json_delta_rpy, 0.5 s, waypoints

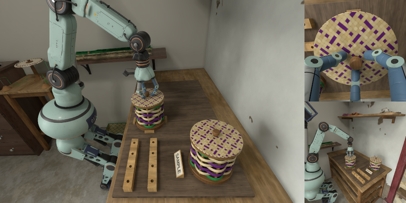R 426 -102 200, 0 0 -100, 56 83 0, 36, tips 0 -26 147, 23 13 147, -22 13 147. Base. Camera 509 -745 591, -8 82 -56, 100 3 -9

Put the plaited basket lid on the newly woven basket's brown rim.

{"arm": {"position": {"x": -0.8, "y": 0.2, "z": 27.9}, "rotation": {"roll": 0.1, "pitch": 0.4, "yaw": 0.0}, "grip": 0.42, "thumb": {"thumb_x": 0.0, "thumb_y": -12.4, "thumb_z": 0.0}, "index": {"index_x": 10.0, "index_y": 6.2, "index_z": 0.0}, "middle": {"middle_x": -11.1, "middle_y": 5.9, "middle_z": 0.0}}, "base": {"forward": -0.3, "left": -0.2, "turn_left": 0.0}}
